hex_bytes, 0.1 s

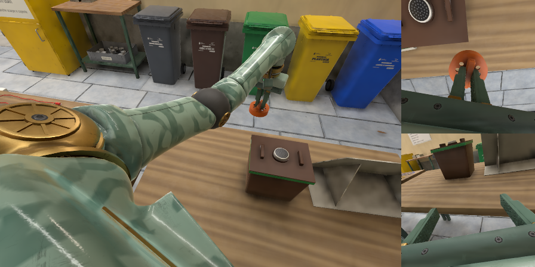R 381 647 -85, -8 15 99, 100 -2 8, 110. L 212 425 546, 0 100 1, -85 0 52, 11. Base. Head 48 47. Camera 739, 0 73 69, 100 0 0

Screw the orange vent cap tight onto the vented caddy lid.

80080080080080080000089E703842804805759FEC800800800800800
